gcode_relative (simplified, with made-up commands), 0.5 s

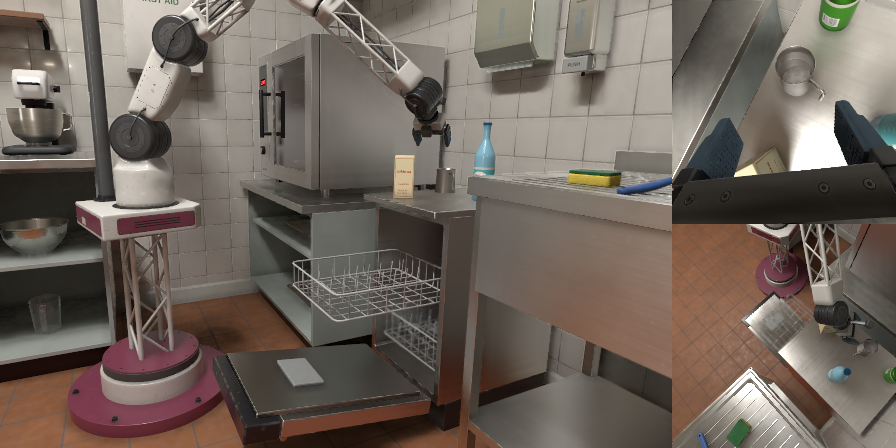R 812 -600 921, 63 23 -74, 34 -94 -1, 94. Camera -487 -1584 951, 64 74 -20, 76 -65 1

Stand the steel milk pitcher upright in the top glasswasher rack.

G91 G1 X82.2 Y4.9 Z-40.7 A-1.0 B2.4 C4.4 S94.0
